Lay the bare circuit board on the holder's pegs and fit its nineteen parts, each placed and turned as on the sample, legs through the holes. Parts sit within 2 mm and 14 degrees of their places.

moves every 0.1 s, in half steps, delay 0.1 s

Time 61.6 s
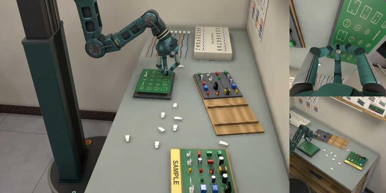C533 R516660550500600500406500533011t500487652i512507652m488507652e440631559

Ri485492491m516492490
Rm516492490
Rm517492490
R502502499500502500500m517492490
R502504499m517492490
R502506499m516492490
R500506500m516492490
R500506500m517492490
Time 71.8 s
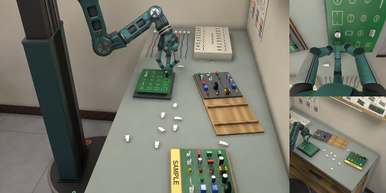C533 R517661561498600492423503563005t500487652i511506652m495503651e446630562

Ri485487490m511492492
Ri485487489m511492492
Rt501513493i485487489m511492492
R500502500499502498500t501513493i485487489m511492492
R499504498t501513493i485487489m511492492
R499508498500502500500t501513493i485487489
R502508499t501513493i485487489
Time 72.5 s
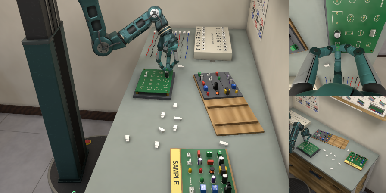C533 R517662561499600492423504564005t500487652i511506652m495503651e445630562

Ri485487490m511493493
R500504500t501513493i485487490m511493493
R500504500t501513493i485487489m511493493
R500506500t501513493i485486489m511493493
R500504500t501513493i485486489m511493493
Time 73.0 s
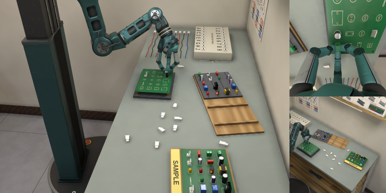C533 R518663561499600492423504564005t500487652i511506652m495503651e445630562

Rt501513493i485486489m511493493
Rt501513493i485486489m510493493
R500502500t501513493i485486489m510493493
Rt501510495i488490492m508495495
Rt500503499i496496498m503498499
Rt500499500i501500500m499500500
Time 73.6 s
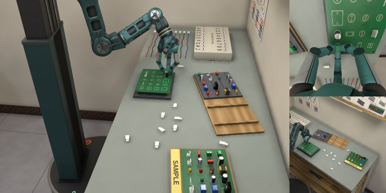C533 R518664561499600492423504564005t500487652i511506652m495503651e445630562

Rt500499500i501501500m499501500
Rt500498500i501501500m498501500
Rt500498500i502501500m498501500
Rt500497500i503502500m496502500
Rt500497499
Rt500499500i501500500m496503501
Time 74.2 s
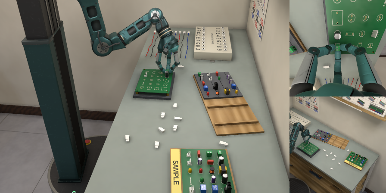C533 R517664561499600492423504564011t500484652i514508653m493504651e445630562

Rt500501500m496503501
Rt500502500
Rm496503502
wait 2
R500500500t500498500i501501500m493504502
R500496500m489507503
R500492500t500497501i502501500m487507503
R501486502t500497501i502501500m487508503
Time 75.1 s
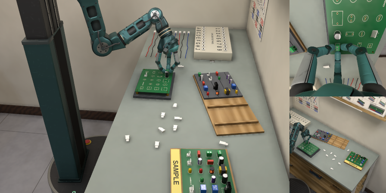C533 R517663561499600492423504564017t500482652i516509653m488507651e445630562

R501478502i502501500m489506502
R500466500m499500500
R504458498500498500500t500504500i497498500m505497499
R533460496501490502500t500505500i495497500m508495499
R567466493503480501500
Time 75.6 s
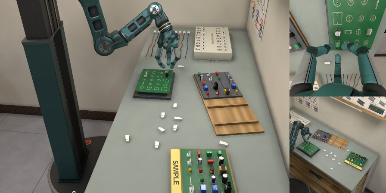C533 R518656561499600492423504564027t500480653i517510653m478513653e448630563

R595480491505470502500m505497500
R608490490507466501500t500502499i498499499m502499499
R611500488506464499500t500501500i500500499m503498500
R608504490505466497500i501500500
R600510491505468497500
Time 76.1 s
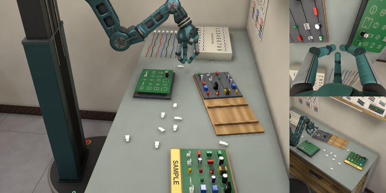C533 R541652559498600496410500543014t500485652i512507652m485509652e467625563

R591516491505472497500
R574524492504476498500
R556528496504482498500
R532530498501490497500
R515526500501496497500
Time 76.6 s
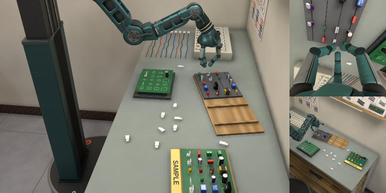C533 R562656557499600500402499521014t500485653i513508652m487508653e482617560

R503516501
R500506500
hold
hold
R500512500500498500500
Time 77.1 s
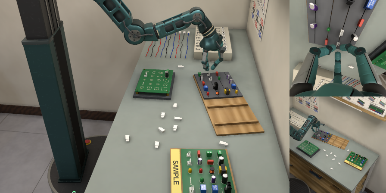C533 R564660557500600500402500519014t500485653i513508652m487508653e482617560

R500524500500496500500
R500530500500496500500
R500528500
R500522500
R500514500
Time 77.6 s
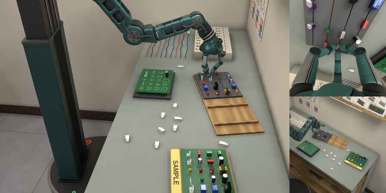C533 R564665557500600500401500517014t500485653i513508652m487508653e481617560

R500506500
hold
hold
Rt500506500i496498500m505497500
hold
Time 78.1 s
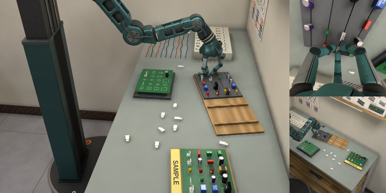C533 R564667557500600500401500517014t500486653i513508652m487508653e481618560

Rt500506500i496497500m505497500
Rt500506500i495497500m505497500
Rt500503499i498499499m503498499
Rt500505496i494496496m507496495
Rt500508494i490494493m511494492
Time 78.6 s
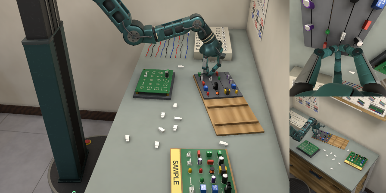C533 R564667557500600500401500517004t500491654i510506653m491505654e481618560

Rt500509494i489494493m511494492
Rt500509496i490494494m510494494
Rt500508496
hold
hold
R500478500t500512494i486492491m515491491
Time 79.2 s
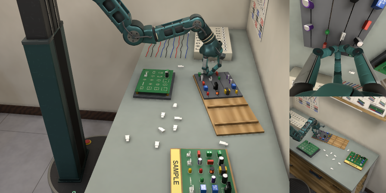C533 R564667557500600500401500517003t500492652i509505652m492505652e481618560

R498456501t500513493i485491490m516491490
R492434502
R478428501
R445440506500502504500
R411462508
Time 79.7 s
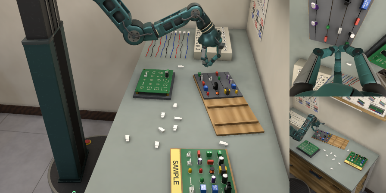C533 R561653557501600500401500517002t500492652i509505652m492505652e481617560

R390480509501504506500
R383488510501504506500
R383494510502504508500
R385498509502504508500
R388502510502504508500
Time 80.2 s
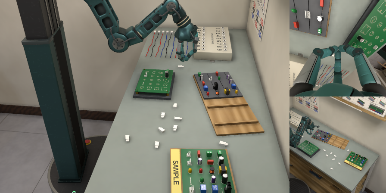C533 R530649560496600501402496521002t500492652i509505652m492505652e460627561

R386504511
R385506509499502507500
R387508508500504509500
R396514509
R413522507501502506500
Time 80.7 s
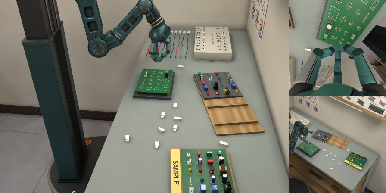C533 R504650562491600501403491523002t500492652i509505652m492505652e442631560

R445536506
R477548502
R496548502
R500536500
R500520500
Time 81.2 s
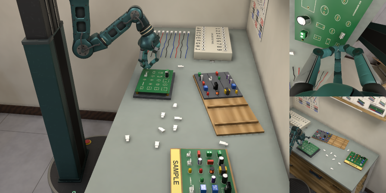C533 R494660563489599501403489524002t500492652i509505652m492505652e425630558

hold
hold
hold
R502500499500502500500
R503502501
R503504501
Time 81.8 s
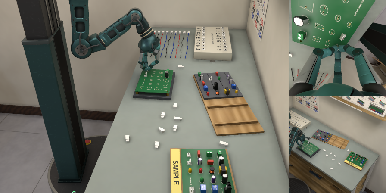C533 R494662563489599502404489524002t500492652i509505652m492505652e424630558

R500506500
R500506500
R500506500
R500500500
hold
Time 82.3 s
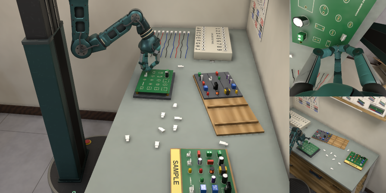C533 R494662563489599502404489525002t500492652i509505652m492505652e424630558

hold
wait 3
R500500500i484491489m517491489
R500498500
R500496500
hold
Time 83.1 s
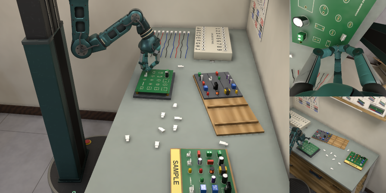C533 R494662563489599502404489524002t500492652i509505652m492505652e424630558

hold
hold
R500504500
R500506500
R499508498
hold
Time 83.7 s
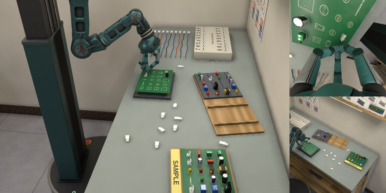C533 R494662563489599502404489524002t500492652i509505652m492505652e424630558

R500500500
hold
hold
hold
hold
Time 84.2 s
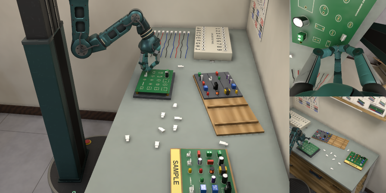C533 R494662563489599502404489524002t500492652i509505652m492505652e424630558

hold
hold
R500498500
R498494501
hold
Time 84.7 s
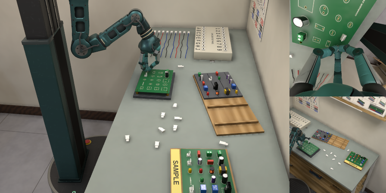C533 R494662563489599502404489524002t500492652i509505652m492505652e424630558

hold
hold
R499502498
R499506498
R500508500
R500506500
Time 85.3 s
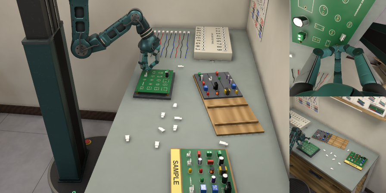C533 R494662563489599502404489524002t500492652i509505652m492505652e423630558

R500506500
R500500500
hold
hold
Rt500512494i483492490m517491490
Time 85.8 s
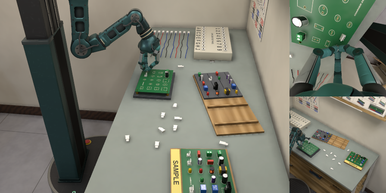C533 R494662563489599502404489524002t500492652i509505652m492505652e423630558

hold
Ri483492490m517491490
Ri483492489m517491489
R500498500
R501496502
R501496502500502500500i483492489m517491489
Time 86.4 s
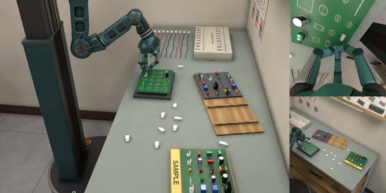C533 R494662563489599502404489524002t500492652i509505652m492505652e423630558

hold
R500502500i483492489m517491489
R500504500i483492489m517491489
R500506500i483492489m517491489
R500508500i483492489m517491489
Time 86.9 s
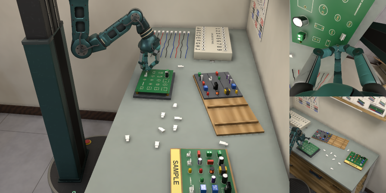C533 R494662563489599502404489525002t500492652i509505652m492505652e424630558

Ri483492489m517491489
R500500500i483492489m517491489
Ri483492489m517491489
Ri483492489m517491489
Ri483492489m517491489
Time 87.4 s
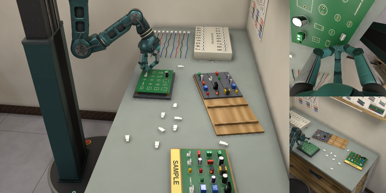C533 R494662563489599502404489525002t500492652i509505652m492505652e424630558

Ri483492489m517491489
Ri483492489m517491489
Ri483492489m517492489
R501498502i483492489m517492489
R501496502501498502500i483492489m517492489
R504496500503492503500i483492489m517492489
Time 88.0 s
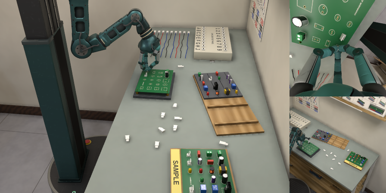C533 R494662563489599502404489525002t500492652i509505652m492505652e424630558

R505498497504488505500i483492489m517492489
R504502498i483492489m517492489
R500504500i483492489m517492489
R500506500i483492489m517492489
R500506500i483492489m517492489
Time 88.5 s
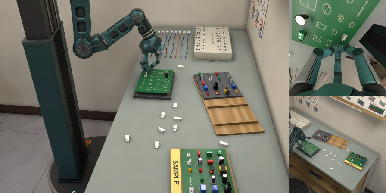C533 R495662563486599503403486520002t500492652i509505652m492505652e426631559

R500506500i483492489m517492489
Ri483492489m517492489
R500500500i483492489m517492489
Ri483492489m517492489
Ri483492489m517492489
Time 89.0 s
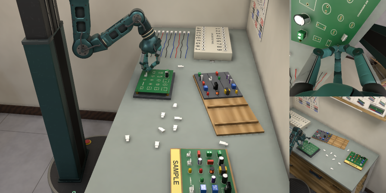C533 R494662563487599503403486520002t500492652i509505652m492505652e426631559

Ri483492489m517492489
Ri483492489m517492489
Ri483492489m517492489
Ri483492489m517492489
R500498500i483492489m517492489
R500496500i483492489m517492489
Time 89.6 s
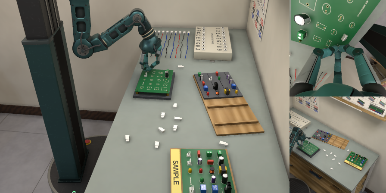C533 R495662563486599503403486520002t500492652i509505652m492505652e426631559

R500496500i483492489m517492489
Ri483492489m517492489
R498500501i483492489m517492489
R498502501i483492489m517492489
R500506500i483492489m517492489
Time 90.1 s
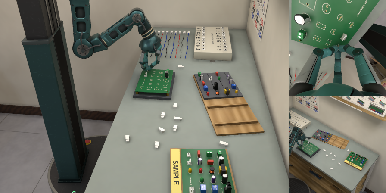C533 R494662563487599503403486520002t500492652i509505652m492505652e425630559

R500508500i483492489m517492489
R500506500i483492489m517492489
R500500500i483492489m517492489
Ri483492489m517492489
Ri483492489m517492489
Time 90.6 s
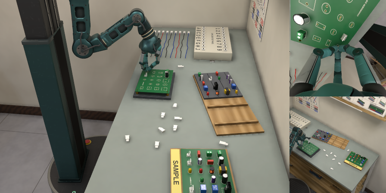C533 R494662563487599503403486520002t500492652i509505652m492505652e425630559

Ri483492489m517492489
Ri483492489m517492489
Ri483492489m517492489
R500500500i483492489m517492489
R500498500i483492489m517492489
R500496500i483492489m517492489
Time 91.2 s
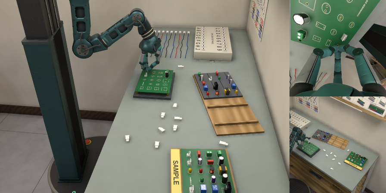C533 R494662563486599503403486520002t500492652i509505652m492505652e425630559

R500496500i483492489m517492489
Ri483492489m517492489
R499500498i483492489m517492489
R499502498i483492489m517492489
R500506500i483492489m517492489
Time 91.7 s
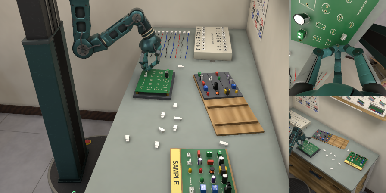C533 R494662563486599503403486520002t500492652i509505652m492505652e426631559

R500508500i483492489m517492489
R498506501i483492489m517492489
R500500500i483492489m517492489
Ri483492489m517492489
Ri483492489m517492489
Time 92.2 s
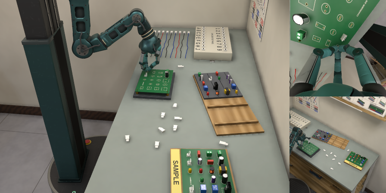C533 R494662563487599503403486520002t500492652i509505652m492505652e425630559

Ri483492489m517492489
Ri483492489m517492489
Ri483492489m517492489
Ri483492489m517492489
R500496500i483492489m517492489
Ri483492489m517492489
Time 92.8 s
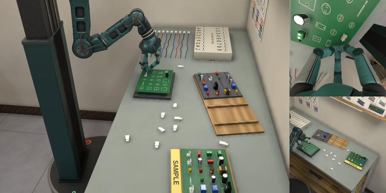C533 R494662563487599503403486520002t500492652i509505652m492505652e425630559

R498498501i483492489m517492489
Ri483492489m517492489
Rt500512493i483492489m517492489
Ri483492489m517492489
Ri483492489m517492489
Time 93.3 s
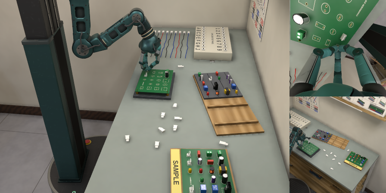C533 R494662563487599503403486520002t500492652i509505652m492505652e425630559

Ri483492489m517492489
Ri483492490m517492490
Ri483492490m517492490
Ri483492489m517492489
Ri483492489m517492489
R501502502i483492490m517492489
R501504502i483492489m517492489
R500506500i483492489m517492489
Ri483492489m517492489
R499506498i483492490m517492490
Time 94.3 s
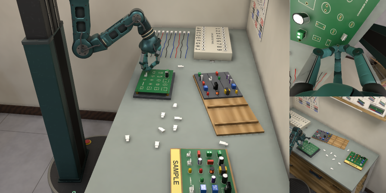C533 R494662563487599503403486520002t500492652i509505652m492505652e425630559

R500500500i483492490m517492490
Ri483492490m517492489
Ri483492489m517492489
Ri483492489m517492489
Ri483492489m517492489
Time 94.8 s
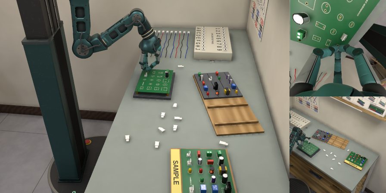C533 R494662563487599503403486520002t500492652i509505652m492505652e425630559

Ri483492489m517492489
Ri483492489m517492489
R500498500i483492489m517492489
Rt500511494i483492489m517492489
R502498499i483492489m517492489
R503498497i483492489m517492489
Ri483492489m517492489
R502500499i483492489m517492489
